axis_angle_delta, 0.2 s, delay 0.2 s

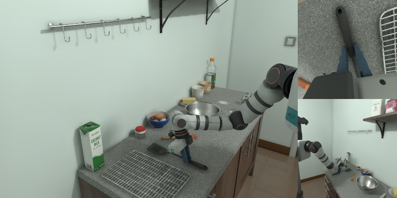R 379 -318 24, -22 22 -95, 70 71 0, 20. Camera 680 589 721, -12 -92 -38, -99 14 -3

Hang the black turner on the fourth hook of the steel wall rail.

position: 0.0 0.0 4.5; rotation: -0.40 -0.91 -0.10 0.2; gripper: 0.0
